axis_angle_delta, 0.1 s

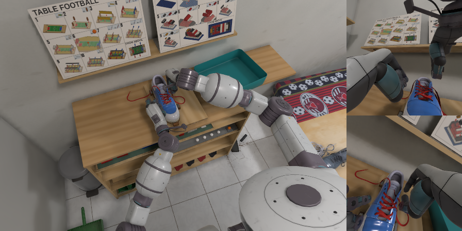R 899 1 916, 13 7 -99, 99 -11 13, 1, tips 24 43 133, 27 74 135, 8 54 93. L 847 102 905, 86 -28 -42, -50 -49 -71, 0, tips 29 -55 100, 26 -59 153, 9 -54 93. Base. Camera 176 271 1826, 51 -20 -84, -37 -93 0

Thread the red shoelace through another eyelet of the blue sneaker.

right position: 0.5 1.4 -0.4; rotation: -0.17 0.06 -0.98 10.6; gripper: 0.2; thumb: 0.0 0.0 0.0; index: 0.0 0.0 0.0; middle: 0.0 0.0 0.0
left position: 0.0 0.0 0.0; thumb: 0.0 0.0 0.0; index: 0.0 0.1 0.0; middle: 0.0 0.0 0.0
base: 0.0 0.0 0.0
